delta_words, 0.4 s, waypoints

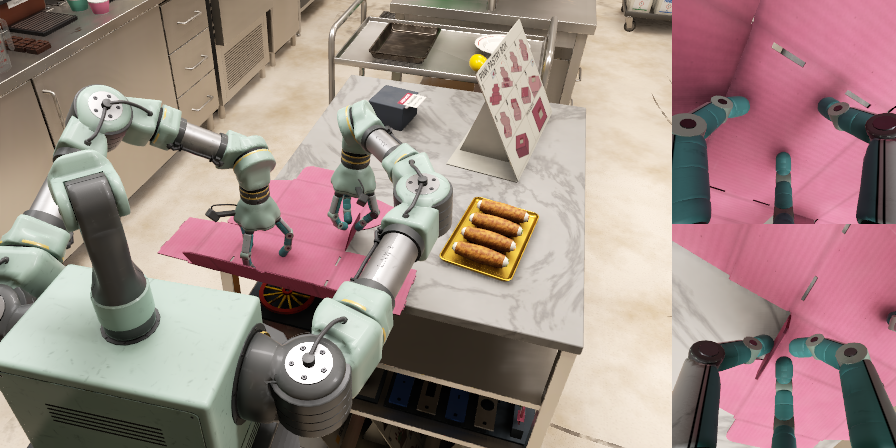R 29 809 1015, -7 99 -9, -94 -3 35, 15, tips 0 -20 143, 12 7 141, -11 6 141. L -162 849 964, 0 100 -1, -64 1 77, 75, tips 0 45 146, 40 -23 147, -39 -23 146. Base. Camera 867, 0 62 78, 100 0 0

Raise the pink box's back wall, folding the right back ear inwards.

R left 1 away 2 tipright 1 close 15t500509499i494497499m506497499 L left 1 down 13 tipleft 1 open 1t500501500i498500501m499502502 B500500500
